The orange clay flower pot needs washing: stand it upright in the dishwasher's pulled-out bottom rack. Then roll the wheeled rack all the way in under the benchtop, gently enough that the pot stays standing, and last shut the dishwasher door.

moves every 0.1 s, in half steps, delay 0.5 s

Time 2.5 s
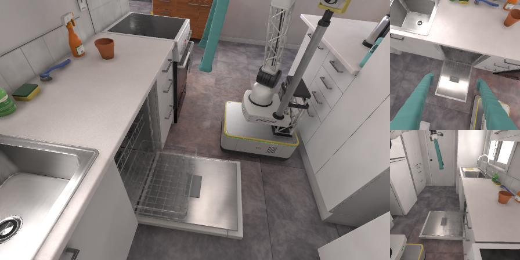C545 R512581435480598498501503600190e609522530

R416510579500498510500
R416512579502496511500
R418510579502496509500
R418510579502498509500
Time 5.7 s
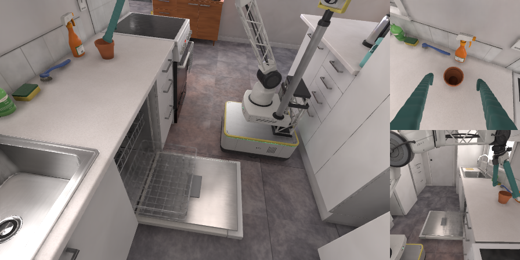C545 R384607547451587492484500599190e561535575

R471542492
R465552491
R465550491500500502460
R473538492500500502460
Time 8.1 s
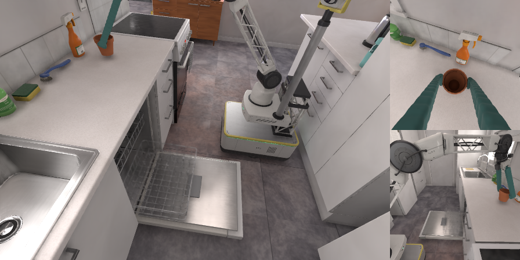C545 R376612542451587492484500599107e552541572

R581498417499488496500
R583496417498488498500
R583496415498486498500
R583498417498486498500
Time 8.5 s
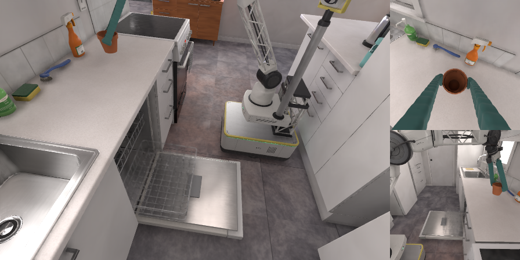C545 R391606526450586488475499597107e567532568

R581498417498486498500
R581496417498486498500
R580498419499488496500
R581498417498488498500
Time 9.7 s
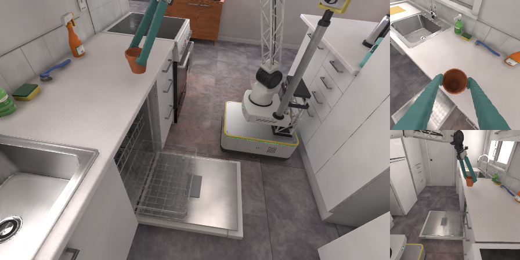C545 R440606475455586477452499588107e600517560

R580498419498488498500
R577498422498486498500
R570496429496486497500
R552498447
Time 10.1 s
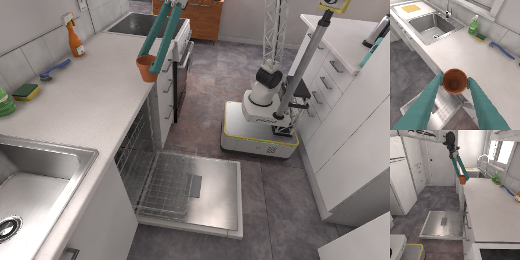C545 R459606455458586472443499582107e610515557

R531500468498494498500
R515498485
hold
hold
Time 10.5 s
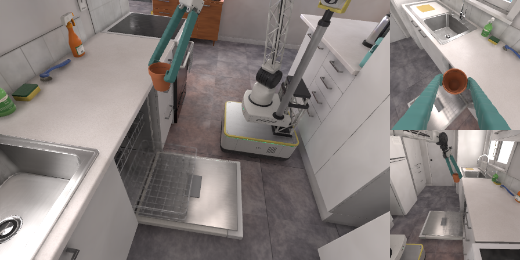C545 R475606438461587469436499577107e615514554

hold
hold
R502510500
R502528500
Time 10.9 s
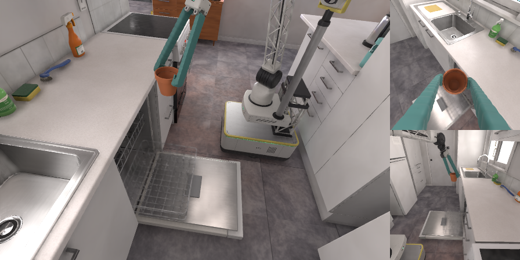C545 R480606434462587468434500575107e616514553

R502556498
R502580498
R504598499
R504606499
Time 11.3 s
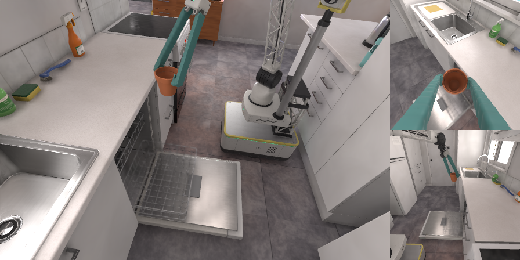C545 R479607434462587467434500575107e616514553

R505610497500498498500
R505612497
R504610499
R504610499
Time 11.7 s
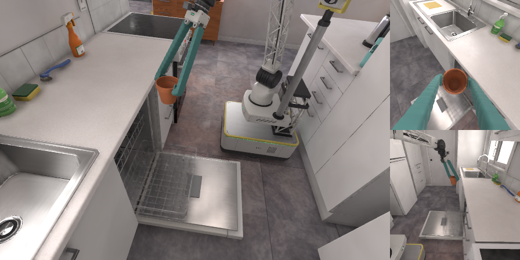C545 R480623433462586467434500575107e616514552

R504612499
R505612497
R505610497
R503612496
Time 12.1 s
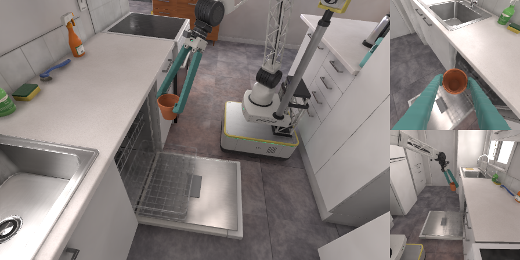C545 R481644432463586466434500575107e613515550

R504610499500498500500
R504610499
R505608497
R505612497
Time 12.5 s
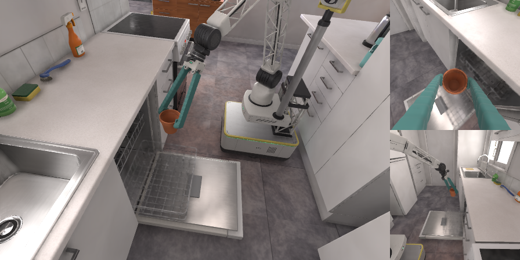C545 R481668432463586466434500575107e607518544

R505610497
R503610496
R504610499
R504612499502498498500
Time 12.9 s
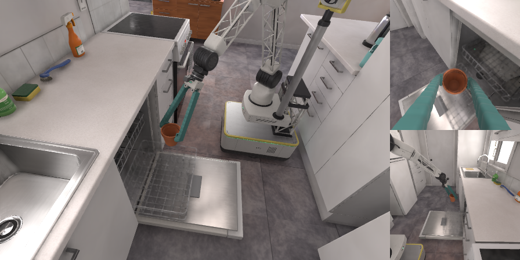C545 R482692431462586466433500574107e600523537

R505610497
R505610497
R505610497
R505610497
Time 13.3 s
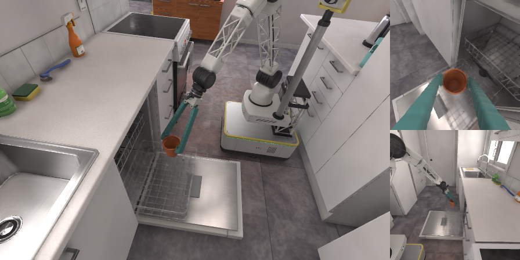C545 R482715430462586466433500574107e590531527

R505612497
R505610497
R502612498
R502610498
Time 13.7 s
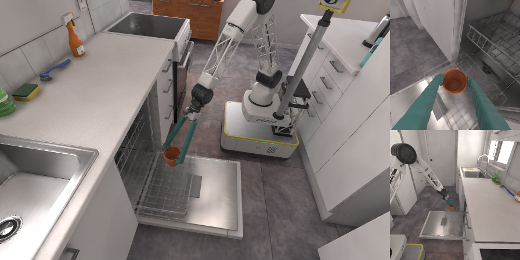C545 R483742429463587466432500574107e576545514

R502612500
R502608500
R502598500
R502584500
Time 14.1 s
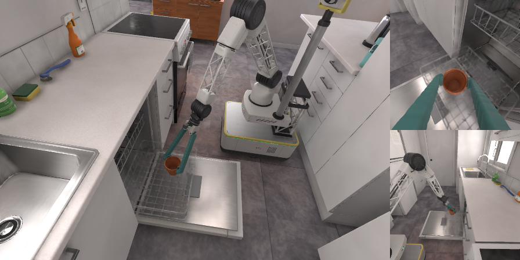C545 R484766428463587467433500574107e565560503

R502560502
R502540502
R500524500
R500520500
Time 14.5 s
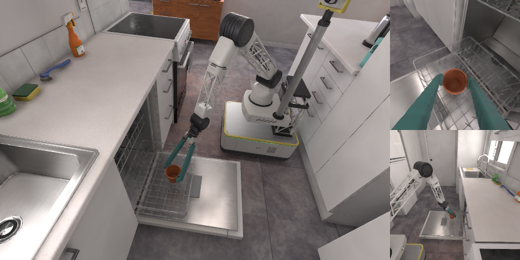C545 R484787428463587467433500574107e557573495

R500510500
hold
hold
R500506500500498500525
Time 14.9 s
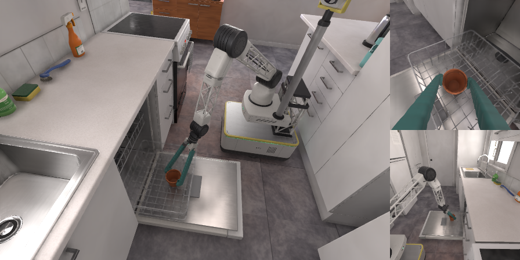C545 R484799428463587466433500574107e551584490

hold
R500504500
R502502500
R500496500
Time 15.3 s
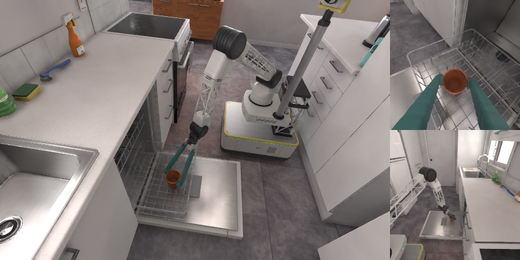C545 R484801428463587466433500574107e550586489

R500490500
R500484500
R500470500500502500500
R500448500500510498500
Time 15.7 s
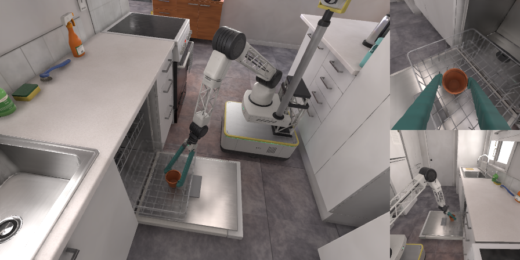C545 R484801428464587466432500573120e549586489

R502428500500516498500
R512430500500520498500
R524450501502522498500
R533462501502522498500
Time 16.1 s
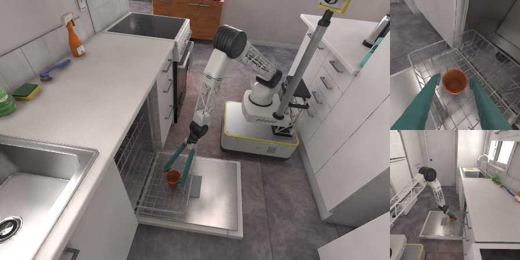C545 R484799428463587466432500573132e550585490

R546472497502524498500
R566486497501526496500
R580496496501528496500
R590498498503530496500
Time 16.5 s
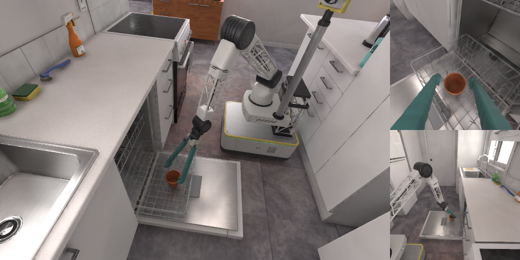C545 R486785428460587471443501582132e561573491

R597500498503530496500
R603502497503532496500
R602506499503536495500
R590524498501536494500
